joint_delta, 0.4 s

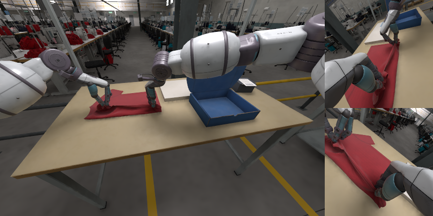R joints -36 142 68 106 78 -59 63, 766 -61 50, -18 1 -98, 96 20 -17, 0, tips 21 47 154, 31 63 155, 6 61 154. L joints 108 49 -62 93 94 -76 -13, 790 197 80, -15 -1 -99, -57 82 8, 0, tips 19 -49 153, 31 -63 155, 7 -63 154. Torso joints 292. Base. Camera 258 -17 432, 76 -15 -63, -20 -98 0

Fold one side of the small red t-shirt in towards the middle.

R490516504454564489447500t505533485i497477489m501490494 L507468484431516481479500t506469487i498523489m500508496
